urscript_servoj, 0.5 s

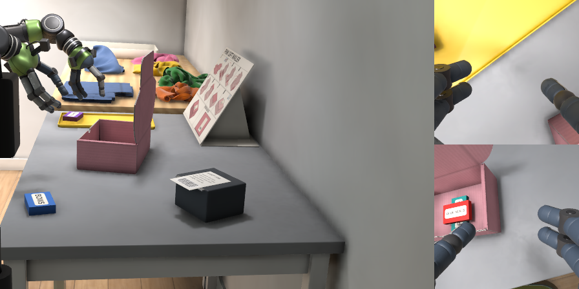R joints 13 -11 120 61 -82 74, 510 -172 988, 62 20 -76, 0 -97 -26, 60, tips 0 -39 146, 12 37 146, -12 38 147. L joints 23 -17 118 36 -58 120, 458 318 900, 30 9 -95, 87 -42 24, 66, tips 0 42 145, 12 -41 147, -12 -41 147. Torso joints 696. Base. Camera 953 -1481 1284, -4 96 -28, 100 6 7
servoj([0.2210, -0.2001, 2.1021, 1.0561, -1.4295, 1.2917]) # right
rq_move(135) # right
set_thumb([0.000, -0.039, 0.146]) # right
set_index([0.012, 0.037, 0.146]) # right
set_middle([-0.012, 0.038, 0.147]) # right
servoj([0.4043, -0.2963, 2.0551, 0.6277, -1.0110, 2.1007]) # left
rq_move(121) # left
set_thumb([0.000, 0.042, 0.145]) # left
set_index([0.012, -0.041, 0.147]) # left
set_middle([-0.012, -0.041, 0.147]) # left
set_torso([0.696])
set_base([0.000, 0.000, 0.0000])

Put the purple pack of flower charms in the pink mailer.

rq_move(134) # right
set_index([0.012, 0.038, 0.147]) # right
servoj([0.6842, -0.3953, 2.1101, 0.5727, -0.9585, 2.2260]) # left
rq_move(122) # left
set_thumb([0.000, 0.042, 0.146]) # left
set_middle([-0.012, -0.040, 0.147]) # left
